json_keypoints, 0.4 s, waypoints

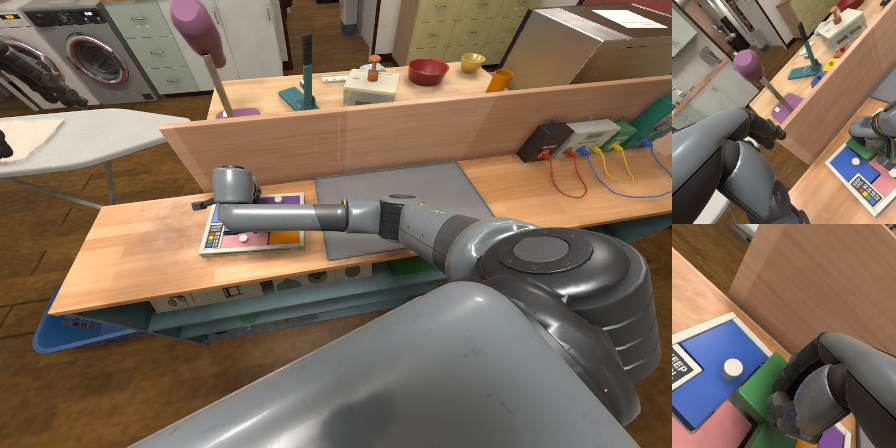R 600 25 72, 1 -1 -100, 99 -15 1, 15, tips 17 29 123, 25 60 124, 6 60 124, -14 43 57. L 552 222 424, 1 0 -100, -86 51 0, 96, tips 17 13 122, 29 -106 123, 6 -107 125, -18 -107 121. Camera 115 -30 601, 50 -23 -83, -42 -91 0
{"right": {"points": [599.0, 26.0, 192.3, 583.3, 27.7, 72.1, 617.7, 22.6, 72.6], "thumb": [16.6, 29.0, 123.1], "index": [24.7, 60.0, 124.4], "middle": [5.6, 60.5, 124.5], "ring": [-13.5, 42.5, 56.6]}, "left": {"points": [551.2, 221.4, 543.7, 502.1, 251.1, 423.4, 602.0, 192.2, 424.0], "thumb": [16.9, 12.6, 122.0], "index": [29.1, -106.0, 123.5], "middle": [5.6, -106.9, 124.6], "ring": [-18.0, -107.0, 121.0]}}

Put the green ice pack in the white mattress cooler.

{"right": {"points": [599.8, 25.3, 189.0, 591.2, 26.2, 68.9, 611.5, 23.2, 69.2], "thumb": [20.8, 62.6, 108.2], "index": [23.7, 42.2, 116.6], "middle": [5.6, 42.5, 114.6], "ring": [-13.4, 42.6, 56.5]}, "left": {"points": [551.1, 222.2, 543.5, 502.0, 251.9, 423.2, 601.9, 192.9, 423.8]}}
